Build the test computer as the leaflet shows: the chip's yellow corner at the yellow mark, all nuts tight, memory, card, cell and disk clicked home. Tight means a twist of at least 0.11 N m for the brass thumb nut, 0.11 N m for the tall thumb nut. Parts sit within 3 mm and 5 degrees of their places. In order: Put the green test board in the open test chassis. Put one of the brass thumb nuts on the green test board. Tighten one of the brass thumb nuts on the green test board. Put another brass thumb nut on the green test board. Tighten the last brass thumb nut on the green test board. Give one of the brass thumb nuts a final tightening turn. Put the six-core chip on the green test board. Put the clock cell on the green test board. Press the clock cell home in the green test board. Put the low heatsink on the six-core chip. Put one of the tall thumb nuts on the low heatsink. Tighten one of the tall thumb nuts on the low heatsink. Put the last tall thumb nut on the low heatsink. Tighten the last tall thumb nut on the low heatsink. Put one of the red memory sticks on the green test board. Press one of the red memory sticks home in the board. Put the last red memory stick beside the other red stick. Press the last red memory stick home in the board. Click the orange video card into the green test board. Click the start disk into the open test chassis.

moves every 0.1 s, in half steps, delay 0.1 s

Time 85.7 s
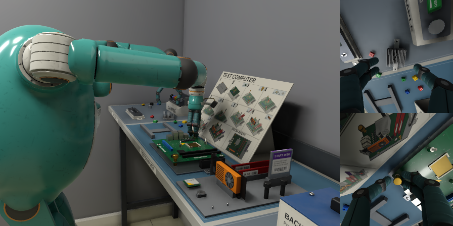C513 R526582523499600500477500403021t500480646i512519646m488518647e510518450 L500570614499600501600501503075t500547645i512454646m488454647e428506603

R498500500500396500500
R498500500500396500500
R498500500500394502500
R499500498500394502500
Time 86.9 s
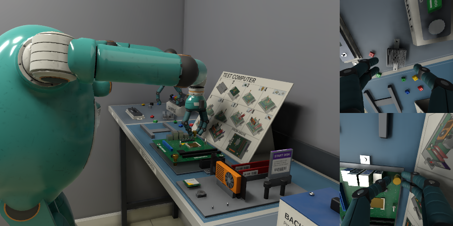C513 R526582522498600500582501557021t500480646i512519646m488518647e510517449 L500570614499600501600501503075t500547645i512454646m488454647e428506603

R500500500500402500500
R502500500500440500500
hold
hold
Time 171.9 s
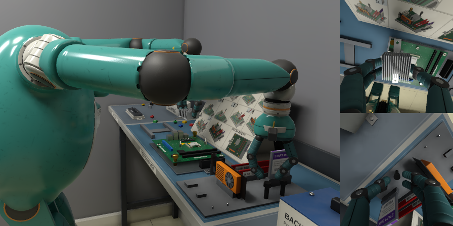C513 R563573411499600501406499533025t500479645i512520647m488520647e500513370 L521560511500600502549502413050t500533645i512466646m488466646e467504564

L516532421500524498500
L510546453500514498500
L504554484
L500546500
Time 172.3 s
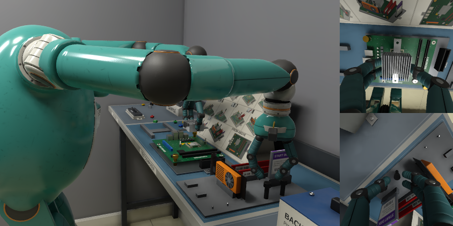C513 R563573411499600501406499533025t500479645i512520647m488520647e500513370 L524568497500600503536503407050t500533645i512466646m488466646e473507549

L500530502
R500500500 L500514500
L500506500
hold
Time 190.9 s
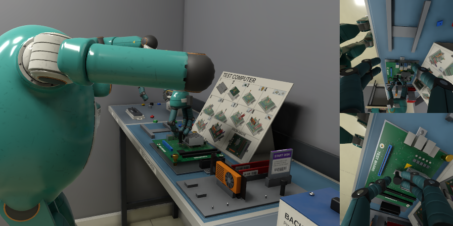C513 R511573492500600500559500580021t500480645i512518646m488518646e516514417 L486552547513593465594500535068t500543645i512458647m488458647e416502607

R502500500500440500500
hold
hold
R500500500500500500500
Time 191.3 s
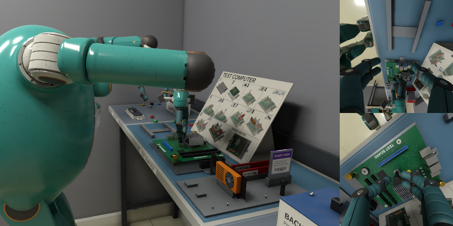C513 R511573492500600501517499599021t500480645i512518646m488518646e517514417 L486552547513593465594500535068t500543645i512458647m488458647e416502607

hold
Rt500504500i500497500m500497500
Rt500505500i500496500m500496500
Rt500505500m500496500
Rt500505500i500496500m500496500
Rt500501500i500496500m500496500
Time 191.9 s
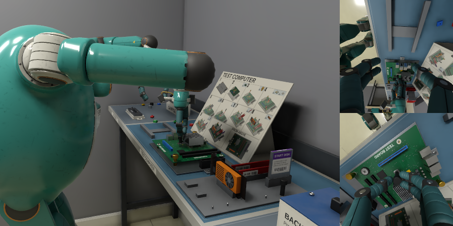C513 R511573492500600501517499599013t500485646i512515646m488514646e517514417 L486552547513593465594500535068t500543645i512458647m488458647e416502607

Rm500496501
Rt500502499i500501500m500500499
Rt500507498i500497499m500497499
Rt500512495i500493497m500494497
Rt500514494i500490496m500491496
R500500500500506500500
R498500501500546500500
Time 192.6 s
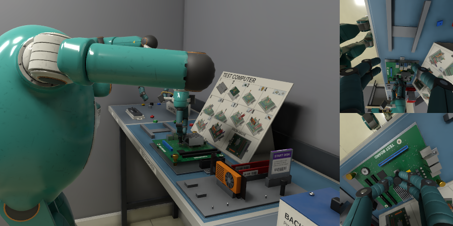C513 R511573492500600501517500599008t500487645i512513646m488512646e517514417 L486552547513593465594500535068t500543645i512458647m488458647e416502607

R498500501500586500500m500492497
R498500501500604500500
R499500504500608498500
R499500504500606498500
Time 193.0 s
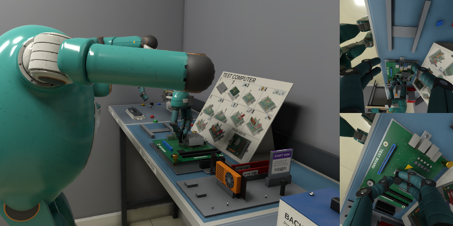C513 R511573492500600500566500575008t500487645i512513646m488511646e516515417 L486552547513593465594500535068t500543645i512458647m488458647e416502607

R499500504502608499500
R500500502502608500500
R501500502502608500500
R501500502500608500500
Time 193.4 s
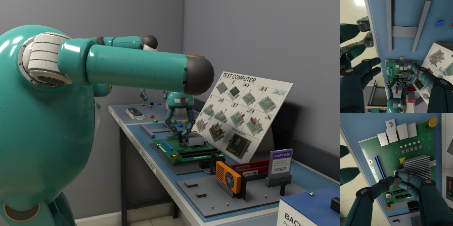C513 R511573492500600500600500504007t500487645i512512646m488511646e516516417 L486552547513593465594500535068t500543645i512458647m488458647e416502607

R501500502500610498500
R501500502500608498500
R503500503500608500500
R504500501502610500500
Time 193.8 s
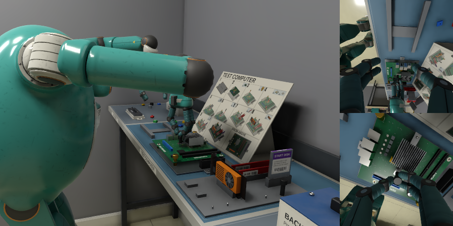C513 R511573493500600500571500429007t500487645i512512646m488511646e516518418 L486552547513593465593500535068t500543645i512458647m488458647e416502607

R502500500502608499500
R502500500500608498500
R502500499500608500500
R502500499500608500500
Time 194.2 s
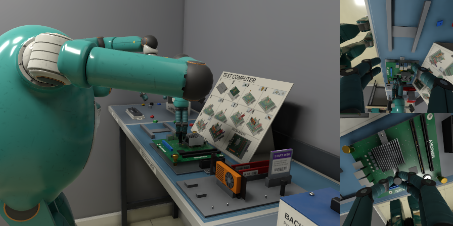C513 R511573493500600500496500400007t500487645i512512646m488511646e516520418 L486552547513593465594500535068t500543645i512458647m488458647e416502607

R502500499500608500500
R502500499500608500500
R500500498500608498500
R500500498500608498500
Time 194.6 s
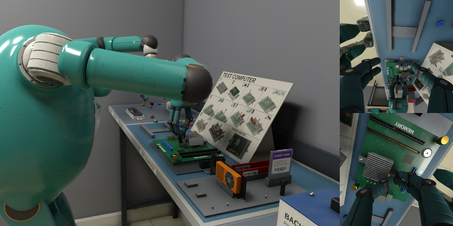C513 R512573493500600500424500435007t500487645i512512646m488511646e516522418 L486552547513593465594500535068t500543645i512458647m488458647e416502607

R499500498502606500500
R499500498502608500500
R499500498500608500500
R499500498500608500500
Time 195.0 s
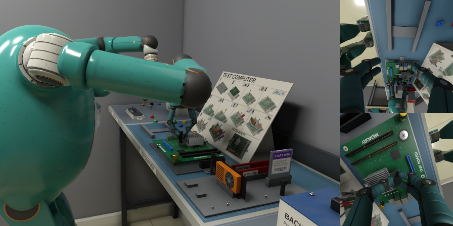C513 R512573492500600501401500512007t500487645i512512646m488511646e515524418 L486552547513593465594500535068t500543645i512458647m488458647e416502607

R497500497500608500500
R496498499500608498500
R496500499500600498500
R498500500500562500500
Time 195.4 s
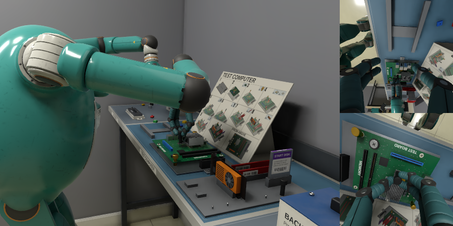C513 R512573492500600500441500581007t500487645i512512646m488511646e515527418 L486552547513593465594500535068t500543645i512458647m488458647e416502607

hold
hold
R498498501500500500500
hold
hold
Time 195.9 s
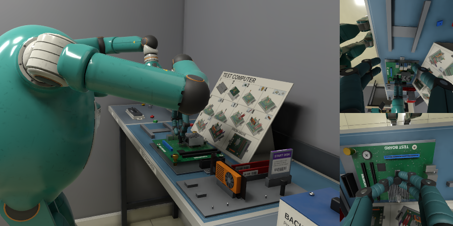C513 R512573492500600500466500594007t500487645i512512646m488511646e514528418 L486552547513593465594500535068t500543645i512458647m488458647e416502607

R498500501500496500500t500509496i500493497m500494498
R498500501500490500500t500503499i500498499m500498499
R498498501500474500500t500499500i500501500m500501500
R500500500500456500500t500498500i500502500m500502500
R500500500500430500500t500497500i500503500m500504500
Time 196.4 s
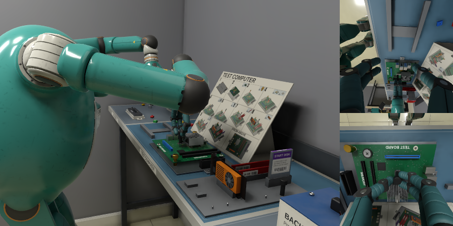C513 R512573492500600500457500590009t500486645i512513646m488511646e515528418 L486552547513593465594500535068t500543645i512458647m488458647e416502607

R500500500500408500500t500497500i500504500m500504500
R502500500500398502500i500502500m500504500
R501500502500396502500t500498500i500502500
R501498502500396500500
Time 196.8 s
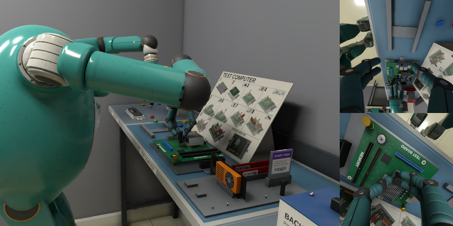C513 R512573492500600500412500547017t500482646i512516646m488516646e515525418 L486552547513593465594500535068t500543645i512458647m488458647e416502607

R501500502498396500500m500502501
R500500502498396500500t500499500i500501501
R500500502500396500500
R500500502500396502500
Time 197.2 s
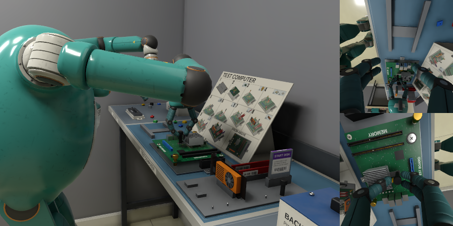C513 R512573493500600500408500461020t500481646i512518646m488518647e516522418 L486552547513593465594500535068t500543645i512458647m488458647e416502607

R498500501500396502500
R498498501500396500500
R500500500500396500500
R500500500498396500500
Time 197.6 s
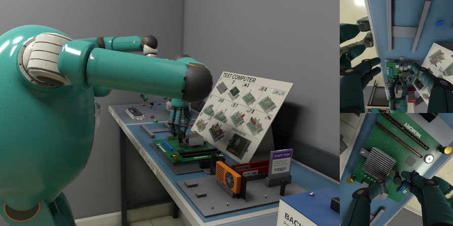C513 R511573493500600500455500411021t500481646i512518647m488518647e516520418 L486552547513593465594500535068t500543645i512458647m488458647e416502607

R498500500498396500500
R496500499500396502500
R498500500500398502500
R500500500500398500500
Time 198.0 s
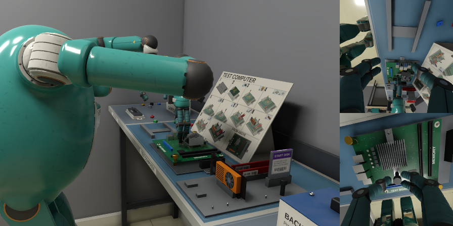C513 R511573493500600500532500405021t500481646i512518647m488518647e516519418 L486552547513593465594500535068t500543645i512458647m488458647e416502607

R498500500500396500500
R499500498500396500500
R500500498498394500500
R500500498498396501500
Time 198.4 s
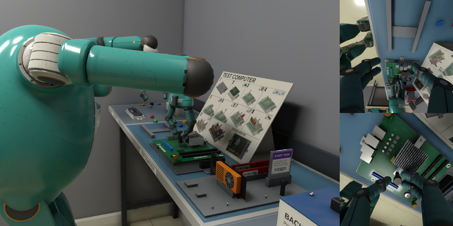C513 R511573492500600501590500455021t500481646i512518647m488518647e516517417 L486552547513593465594500535068t500543645i512458647m488458647e416502607

R500500498500396502500
R500498498500396500500
R500498498500396500500
R500500498498396501500
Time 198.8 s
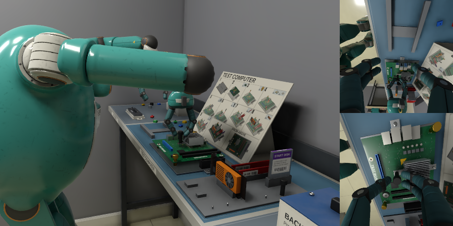C513 R511573492500600500594500533021t500481646i512518647m488518647e516515417 L486552547513593465594500535068t500543645i512458647m488458647e416502607

R500502498498396500500
R502500500500396500500
R502500499500404502500
R500500498500440500500
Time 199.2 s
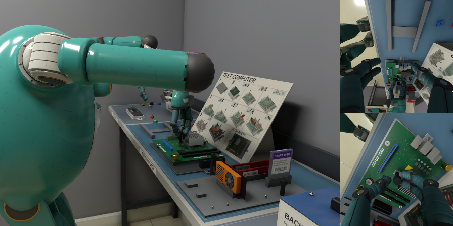C513 R511573492500600500543500590021t500481646i512518647m488518647e516514417 L486552547513593465594500535068t500543645i512458647m488458647e416502607

R500500500500480500500
hold
hold
Rt500504500i500495500m500495500
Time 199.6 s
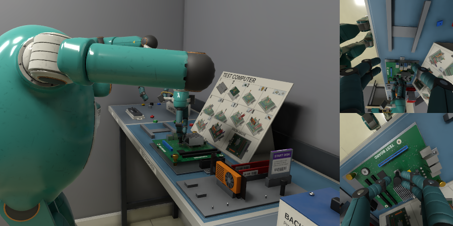C513 R511573492500600500517500598021t500481646i512518647m488518647e517514417 L486552547513593465594500535068t500543645i512458647m488458647e416502607

Rt500505500i500494500
Rt500505500i500494500m500494500
Rt500505500i500494500m500494500
Rt500505500i500499500m500494500
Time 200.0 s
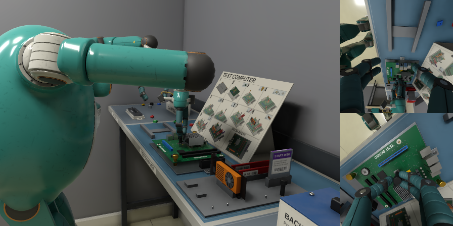C513 R511573492500600500518500598011t500485646i512513647m488513647e517514417 L486552547513593465594500535068t500543645i512458647m488458647e416502607

Rt500503499i500497499m500498499
Rt500508496i500493497m500495497
Rt500511494i500490495m500491495
R500500500500506500500i500490496m500491496
R500500500500544500500t500511495i500490496m500491496
R498498501500586500500m500491497
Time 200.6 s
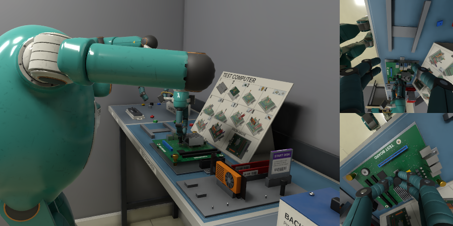C513 R511573492500600500520500598008t500487645i512511646m488512646e517514417 L486552547513593465594500535068t500543645i512458647m488458647e416503607

R498498501500604498500t500512495
R500498502500608498500
R500498502502608500500t500513495i500490496m500490496
R500500502502608500500
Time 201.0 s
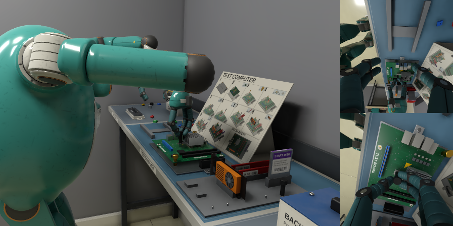C513 R511573492500600500580500561007t500487645i512511646m488511647e516515417 L486552547513593465594500535068t500543645i512458647m488458647e416502607

R500500502500608498500
R500498502500608498500
R501498502502608500500
R501500502502608500500
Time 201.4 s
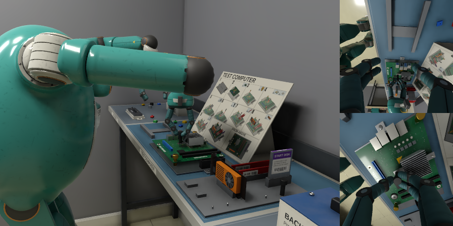C513 R511573492500600500598500482007t500487645i512511647m488511647e516517417 L486552547513593465593500535068t500543645i512458647m488458647e416502607

R501500502500608500500
R501498502500608500500
R502498500500608498500
R502500500500608498500
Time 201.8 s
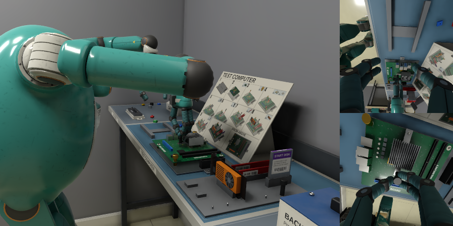C513 R511573493499600500554501416007t500487645i512511647m488511647e516518418 L486552547513593465593500535068t500543645i512458647m488458647e416502607

R502500500500608498500
R502498500500608500500
R502498499502606500500
R502500499502606499500
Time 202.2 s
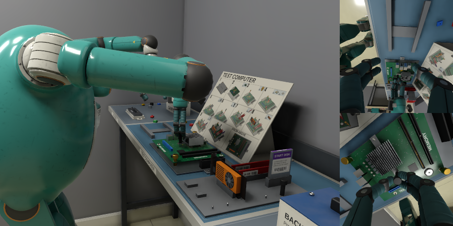C513 R511573493500600500475500403007t500487645i512511647m488511647e516520418 L486552547513593465594500535068t500543645i512458647m488458647e416502607

R500498498500608498500
R500498498500608500500
R500500498500608500500
R500500498500608500500
